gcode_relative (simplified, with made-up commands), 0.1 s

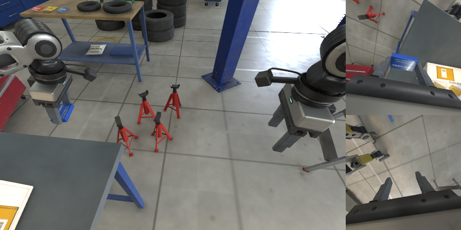R 331 -249 183, 0 0 -100, 97 -25 0, 63. L 431 326 158, -3 28 -96, -100 -9 0, 64. Base. Head 0 49. Camera 118 0 497, 66 0 -75, 0 -100 0

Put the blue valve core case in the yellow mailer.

T2 G91 G1 X2.2 Y-23.7 Z-2.4 A0.0 B0.0 C0.0 S60.6
